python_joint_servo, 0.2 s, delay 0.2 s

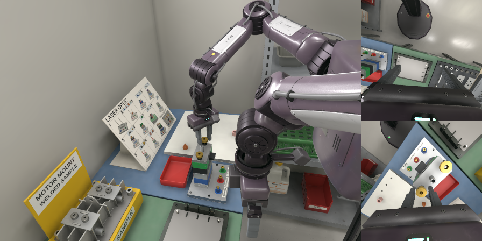R joints 118 52 -132 111 -66 9 -162, 446 -268 174, 0 0 -100, 80 59 0, 35. L joints 151 34 -129 139 -54 32 -172, 323 131 303, 0 0 -100, 0 100 0, 110. Torso joints 827. Base. Camera 387 491 782, 15 -82 -56, -99 -12 -9
right.servo_j([2.062, 0.900, -2.311, 1.933, -1.148, 0.160, -2.821])
right.gripper.move(0.035)
left.servo_j([2.630, 0.591, -2.253, 2.423, -0.944, 0.556, -3.003])
left.gripper.move(0.110)
torso.move(0.827)
base.move(0.000, 0.000, 0.000)

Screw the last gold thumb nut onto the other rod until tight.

right.servo_j([2.061, 0.899, -2.311, 1.932, -1.148, 0.160, -2.820])
right.gripper.move(0.000)
left.servo_j([2.630, 0.591, -2.254, 2.422, -0.944, 0.556, -3.004])
